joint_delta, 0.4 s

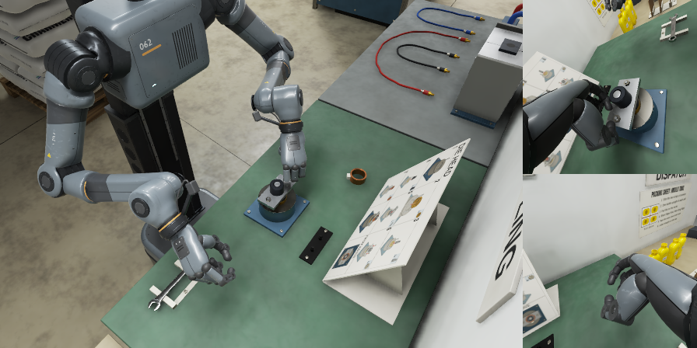R joints -7 32 -8 124 8 -57 87, 570 -282 184, 51 50 -70, 71 -70 1, 9, tips 17 28 108, 26 64 109, 6 44 75, -13 40 66. L joints 18 40 -44 124 30 -69 19, 480 50 109, 1 1 -100, -73 68 0, 10, tips 17 -28 108, 26 -65 110, 6 -44 74, -13 -40 67. Torso joints 727. Base. Camera 871 -518 918, -43 49 -76, 78 63 -3

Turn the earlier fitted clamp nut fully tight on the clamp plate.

R500500500500500500500499t500500500i500500500m500501500r500500500 L560547523494699520317499t500500500i500501499m500500500r500500500
